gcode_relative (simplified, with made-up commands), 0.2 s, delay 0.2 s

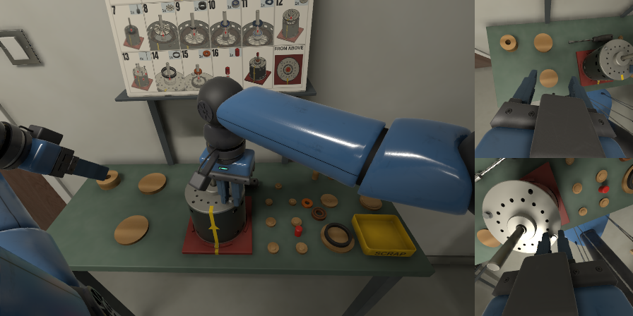R 425 156 942, 1 0 -100, -32 -95 0, 18. L 454 445 1026, 53 -22 -82, -39 -92 0, 66. Base. Camera 105 140 1314, 77 -1 -64, -5 -100 -5

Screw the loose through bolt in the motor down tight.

T1 G91 G1 X0.4 Y0.1 Z0.0 A-0.1 B0.1 C25.0 S17.7
